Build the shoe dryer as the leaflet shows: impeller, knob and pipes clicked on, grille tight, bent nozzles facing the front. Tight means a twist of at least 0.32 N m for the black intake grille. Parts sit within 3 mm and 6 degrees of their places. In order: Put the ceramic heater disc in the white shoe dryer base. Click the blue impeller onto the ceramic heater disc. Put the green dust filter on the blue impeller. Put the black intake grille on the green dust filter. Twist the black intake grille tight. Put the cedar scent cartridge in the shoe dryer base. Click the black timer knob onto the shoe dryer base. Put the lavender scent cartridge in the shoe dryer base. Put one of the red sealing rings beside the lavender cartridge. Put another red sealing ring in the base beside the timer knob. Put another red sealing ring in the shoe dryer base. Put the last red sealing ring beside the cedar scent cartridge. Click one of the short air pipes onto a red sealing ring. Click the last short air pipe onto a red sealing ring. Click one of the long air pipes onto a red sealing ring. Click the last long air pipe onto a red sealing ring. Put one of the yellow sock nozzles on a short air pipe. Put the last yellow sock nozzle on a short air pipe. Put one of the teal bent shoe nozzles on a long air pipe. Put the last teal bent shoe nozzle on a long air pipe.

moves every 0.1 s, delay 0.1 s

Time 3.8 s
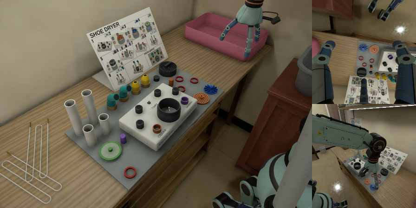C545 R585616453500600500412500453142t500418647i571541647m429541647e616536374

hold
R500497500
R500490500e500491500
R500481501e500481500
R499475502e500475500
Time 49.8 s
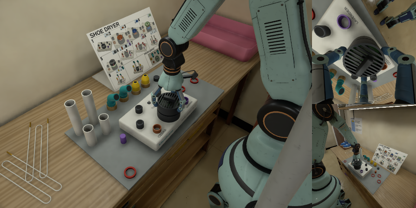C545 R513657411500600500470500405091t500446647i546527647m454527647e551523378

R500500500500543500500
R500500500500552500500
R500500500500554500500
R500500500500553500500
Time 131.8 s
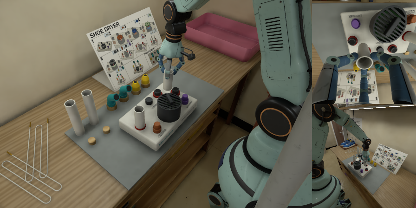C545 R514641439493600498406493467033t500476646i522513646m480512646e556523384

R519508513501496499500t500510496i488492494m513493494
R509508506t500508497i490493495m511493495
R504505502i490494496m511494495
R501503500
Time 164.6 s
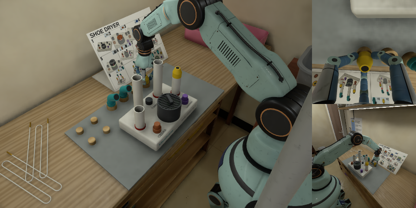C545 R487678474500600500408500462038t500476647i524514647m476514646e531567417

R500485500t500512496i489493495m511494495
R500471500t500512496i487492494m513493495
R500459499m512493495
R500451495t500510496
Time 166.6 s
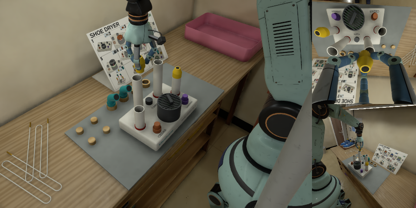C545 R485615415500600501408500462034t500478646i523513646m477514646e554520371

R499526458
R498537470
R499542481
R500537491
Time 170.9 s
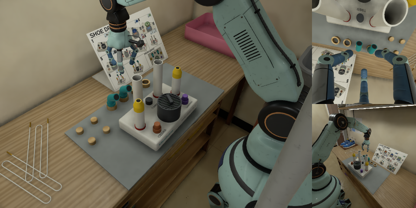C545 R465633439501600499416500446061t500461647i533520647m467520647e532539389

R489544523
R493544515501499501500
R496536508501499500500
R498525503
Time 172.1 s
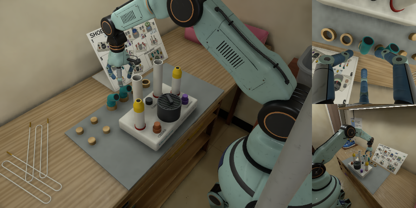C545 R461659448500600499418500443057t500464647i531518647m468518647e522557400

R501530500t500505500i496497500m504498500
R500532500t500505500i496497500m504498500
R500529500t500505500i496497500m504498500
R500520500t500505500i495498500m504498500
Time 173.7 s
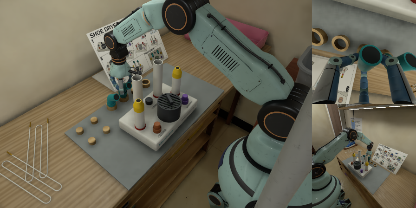C545 R461671448500600500419499442026t500480647i519512647m482510646e519563403

R506448499t500508497
R509447498t500509496i488492494m511493494
R513447497t500510496i486491494m512493494
R518448496500499499500t500511495i485490492m514492493
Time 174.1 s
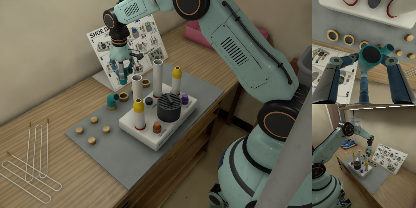C545 R464648448499600500419499442026t500480647i519512647m482510646e525551398

R524452496
R529453495500499499500
R533458494499498500500
R537462493499498500500
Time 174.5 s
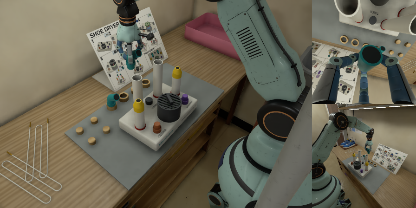C545 R475627446500600500419500441025t500480646i518512647m482510646e536537392

R542466493500498499500
R544470492500498499500
R541481493
R535493494499499499500
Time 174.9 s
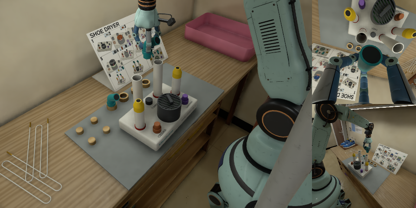C545 R493613442499600500421499438025t500480646i518512647m482510646e550525383

R523504496
R510510499500499499500t500512495i486491493m514494494
R503509500t500510496i488492494m512495495
R500505500t500508496i490494495m509496496
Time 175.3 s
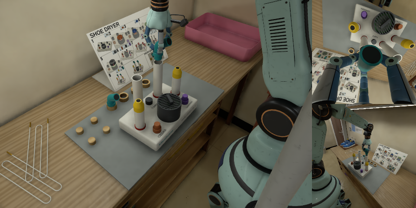C545 R502615441500600500422500437025t500480646i518512647m482510646e556522380

R500502500
hold
Rt500508497i489493495
hold
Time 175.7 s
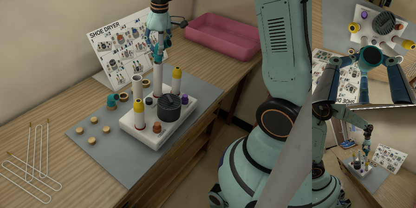C545 R502616441500600500422500437026t500480646i518512647m482511646e556522380

R500500500500501500500
R500501500500504500500
R500503500500506500500
R500504499499504499500
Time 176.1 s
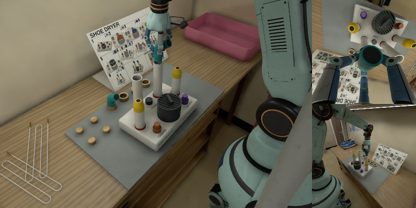C545 R502616441500600500420500440026t500480646i518512647m482511646e556522380

R500505499
R500508500500500500500
R501511500
R501514500
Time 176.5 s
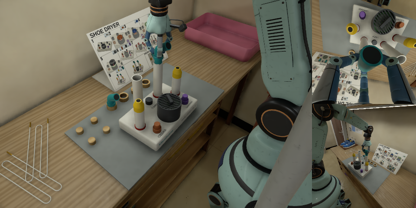C545 R502619441501600499418500442026t500480646i518512647m482511646e555523381

R500514500
R500510500
R500505500
R500505500t500510496i487493495m510496497
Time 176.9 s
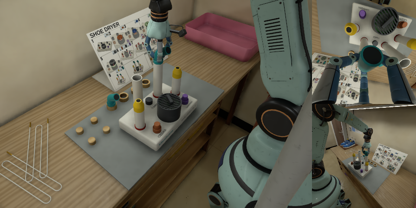C545 R502623441500600500418500442026t500480646i518512647m482511646e554523382

Rt500511495i486492494m511495496
Rt500512495i485491493m513495495
hold
Rt500509496i489493495m510496496
R500506500t500503499i496498499m503498499
R500507500t500499500i501500500m499500500
R500506500t500497500i503502500m497502500
R500503500t500495500i504502500m495503501
R500496500t500481500i515508500m483510502
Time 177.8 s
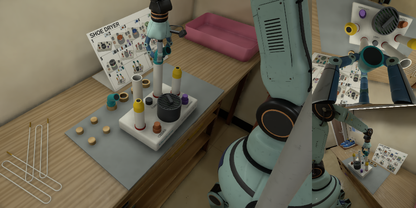C545 R502624441500600500418500442028t500479646i520513647m482511644e554523382

R500486499m479512502
R500470499t500488500i510505500m488506501
R500458500i504501499m496502500
R499457500m502499500
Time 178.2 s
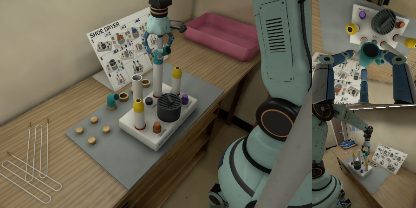C545 R502617441500600499418500442062t500462646i533520647m465521646e555522380

R496463499500501500500i500499500
R486480498500503500500
R474496497500504500500
R464514496499505500500
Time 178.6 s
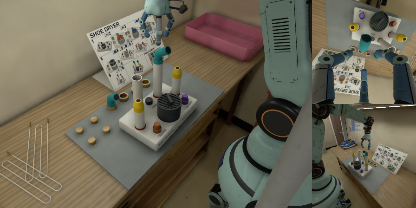C545 R499602440500600500417500444061t500461646i534519647m467520646e557521378

R458525495500506500500
R457532495500506500500
R459533495500506500500
R460535495500506501500
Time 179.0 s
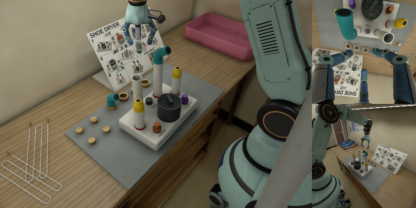C545 R482611438501600499413501451061t500462646i533519647m467520646e545527383

R460537495500506501500
R462538496500505501500
R464540496500505501500
R467542496501505501500
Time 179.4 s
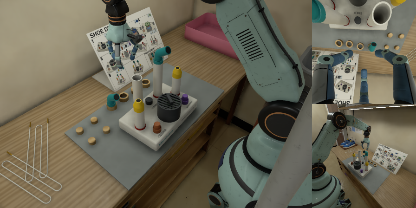C545 R465627436501600499409501459061t500462646i533519647m467520646e532538388

R471544497501505501500
R476546497500504501500
R482543498500502501500
R490534499500501501500
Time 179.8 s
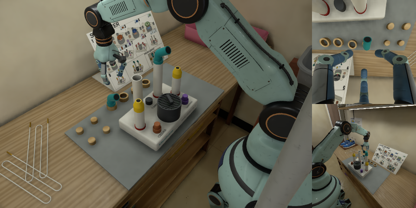C545 R452646434501600499406501466061t500462646i533519647m467520646e520552392

R496521500
R499512500
R500506500
hold
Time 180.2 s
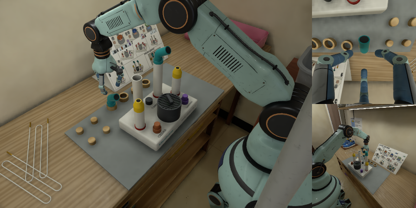C545 R449657434501600499406500466061t500462646i533519647m467520646e516558393

hold
hold
R500507500t500505500i495497500m504497500
R500515499501500500500
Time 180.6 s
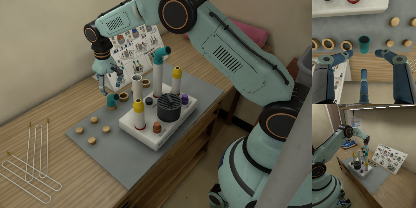C545 R449657434500600499406500466061t500462646i533519647m467520646e516558393

R500524499
R500530500t500504500i495497500m504498500
R501532500t500504500i495497500m504498500
R500528500t500504500m504498500
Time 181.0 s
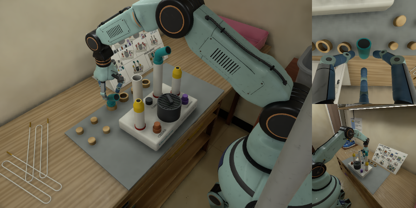C545 R449667434500600500406500466050t500467646i528516647m471517646e514562394

R500519500t500504500i495497500m504498500
R500511500t500504500i495497500m504498500
R500505500t500504500i495497500m504498500
Rt500504500i495497499m504498500
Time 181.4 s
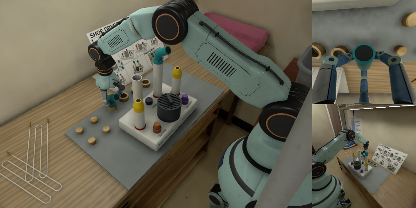C545 R449676434500600500406500466039t500472646i523513647m475514646e512567396

R500500500t500504500i495497499m504498500
Rt500504500i495497500m504498500
Rt500504500i500501500m504498500
Rt500499500i501500500m504497500
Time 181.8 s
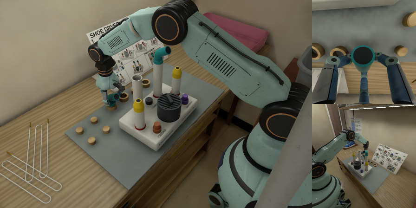C545 R449676434500600500406500466030t500476646i518511647m480512646e512567396

R500499501t500502499i496497498m502498499
R500492500t500505498i490494496m506496497
R500483500t500509497i487493495m508495496
R501469499i489494495
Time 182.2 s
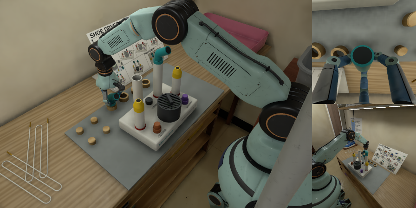C545 R449675434500600500406500466028t500476646i518510647m481511646e512566395

R502456499
R504449498i491494496m509496496
R506447496t500509497i490493495m510495495
R510446494t500510496i488492494m512494494
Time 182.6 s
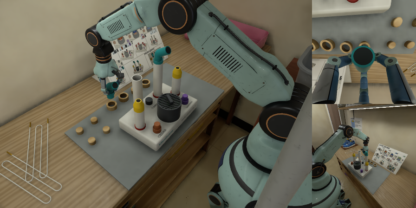C545 R450658434500600500406500466027t500477646i517510646m481511646e517556393

R513447492t500511495i487491493m513493493
R518450489499499500500
R523453486499498499500m512493494
R528456484500498499500t500510496
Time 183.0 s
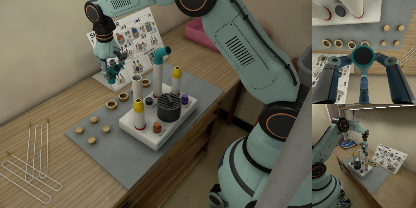C545 R455635430500600500406500466026t500478646i517510646m482511646e526543387

R532461481
R535466479500498499500
R537471478499498499500
R535482479499498499500
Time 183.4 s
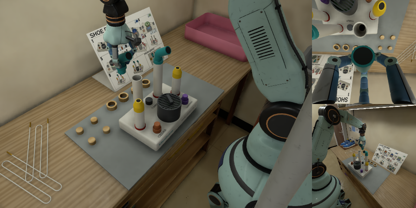C545 R469617422500600501407500463026t500478646i517510646m482511646e540528378

R529494483
R518505490
R508511496t500509496i489493494m510494495
R502510499t500508497i490494495m508495496
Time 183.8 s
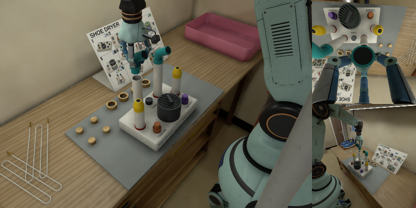C545 R481613415500600500408500462026t500478646i517510646m482511646e551521372

R500505500t500507498i491494496
hold
Rt500507497
hold
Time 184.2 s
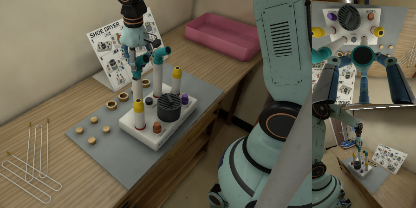C545 R482616415501600500408500462027t500477647i517510646m481511646e551521372

hold
R500502499500498501500
R499504498500497501500
R499508499
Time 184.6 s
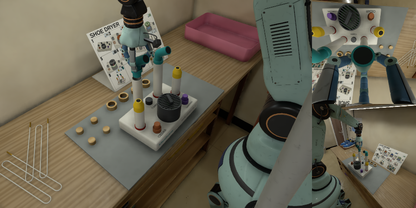C545 R482616414500600500408500460027t500477646i517510647m482511646e551521372

R500513500
R500516500
R500516500
R500511500
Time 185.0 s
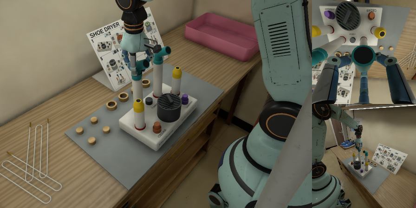C545 R482622414500600500409500459027t500477646i517510647m481511646e549522373

R500506500
R500506500500500500500t500509497i489493495m509495497
Rt500510496i488492494m510494496
Rt500511495i487492493m511493495
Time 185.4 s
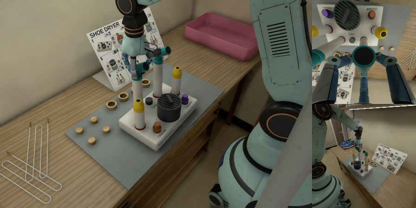C545 R482624414499600500409499459026t500478646i517509646m482511645e549522373

Rt500511496
Rt500508497i490494495m509495497
R500506500t500503499i497498499m503498499
R500507500t500499500i501501500m499501500
Rt500497500i503502500m497502500
R500504500t500495500i504503500m495503501
R501496500t500482500i518511500m482510503
